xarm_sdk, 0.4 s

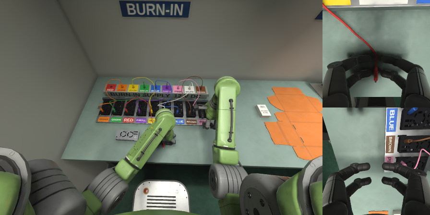R 433 -226 122, 0 0 -100, 100 -1 0, 23, tips 19 -19 131, 18 20 130, -18 20 131, -18 -19 131. L 370 -8 -3, 0 0 -100, -5 -100 0, 20, tips 19 18 130, 18 -18 130, -18 -18 130, -18 18 130. Base. Camera 104 1 719, 57 1 -82, 2 -100 0
right.set_servo_cartesian([433.2, -226.3, 122.0, 179.9, -0.1, 89.3])
right.set_gripper_position(157)
right.move_thumb(18.6, -19.4, 130.6)
right.move_index(18.4, 19.8, 130.2)
right.move_middle(-18.4, 19.5, 130.7)
right.move_ring(-18.4, -19.2, 130.6)
left.set_servo_cartesian([369.7, -7.6, -3.0, -179.8, -0.1, -2.9])
left.set_gripper_position(134)
left.move_thumb(18.5, 17.8, 130.2)
left.move_index(18.4, -18.0, 130.2)
left.move_middle(-18.4, -18.1, 130.2)
left.move_ring(-18.4, 17.6, 130.1)
base.move(0.0, 0.0, 0.0)

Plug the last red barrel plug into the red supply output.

right.set_servo_cartesian([433.1, -226.3, 121.9, 179.9, -0.1, 89.3])
right.set_gripper_position(158)
right.move_thumb(18.6, -19.2, 130.1)
right.move_index(18.4, 19.7, 130.2)
right.move_middle(-18.4, 19.3, 131.2)
right.move_ring(-18.4, -18.9, 130.5)
left.set_servo_cartesian([369.3, -6.8, -5.4, -179.8, 0.0, -3.0])
left.set_gripper_position(88)
left.move_thumb(18.5, 13.8, 130.2)
left.move_index(18.4, -12.9, 130.2)
left.move_middle(-18.4, -14.0, 130.1)
left.move_ring(-18.4, 13.6, 130.1)
base.move(0.1, -0.1, 0.0)
